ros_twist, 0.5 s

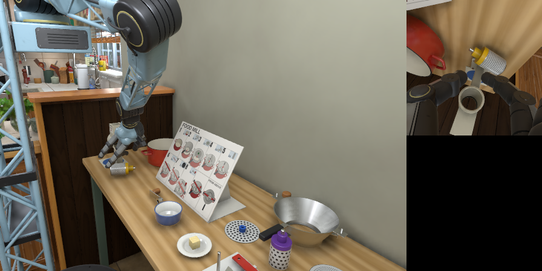R 333 56 153, 14 53 -84, -96 -14 -25, 23, tips 0 -24 176, 30 125 157, 0 22 178, -30 124 157. Camera -10 -1066 592, 52 80 -30, 84 -54 3

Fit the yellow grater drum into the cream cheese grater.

twist: {linear: {x: 0.031, y: 0.051, z: -0.003}, angular: {x: -0.19, y: 0.05, z: 0.63}}
gripper: {position: 0.056}
thumb: {thumb_x: 0.000, thumb_y: -0.023, thumb_z: 0.000}
index: {index_x: 0.000, index_y: 0.000, index_z: 0.000}
middle: {middle_x: 0.000, middle_y: 0.024, middle_z: 0.000}
ring: {ring_x: 0.000, ring_y: 0.000, ring_z: 0.000}
